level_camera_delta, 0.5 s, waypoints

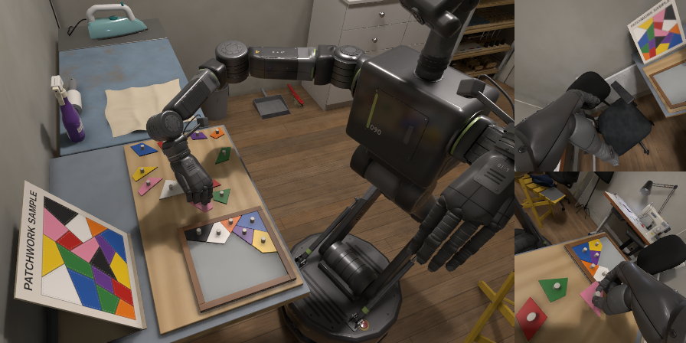R -117 746 636, 1 100 1, 69 0 -72, 0, tips 15 37 125, 16 60 125, 6 45 67, -10 42 59, -21 40 54. L 291 423 312, 0 100 0, 80 0 60, 96, tips 15 12 123, 21 -106 124, 4 -106 125, -13 -107 122, -28 -104 102. Camera 819, 3 71 71, 100 -5 0

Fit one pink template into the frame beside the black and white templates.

R503509376499563502500t500507498i501493498m500500500r500500500l501500501 L501500499
